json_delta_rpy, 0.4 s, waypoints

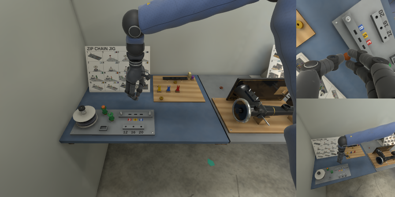R 689 5 118, -2 5 -100, -74 67 5, 3, tips 0 -14 176, 15 13 178, -15 10 178. Base. Head -5 43. Camera 139 -11 596, 73 -6 -68, -9 -100 0

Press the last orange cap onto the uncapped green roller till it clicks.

{"arm": {"position": {"x": -50.8, "y": 88.4, "z": -8.7}, "rotation": {"roll": 1.4, "pitch": 0.5, "yaw": 17.0}, "grip": 0.00, "thumb": {"thumb_x": 0.0, "thumb_y": 3.7, "thumb_z": -1.6}, "index": {"index_x": 0.0, "index_y": -5.0, "index_z": -2.0}, "middle": {"middle_x": 0.0, "middle_y": -0.5, "middle_z": 0.0}}, "head": {"pan": 0.0, "tilt": 0.2}}
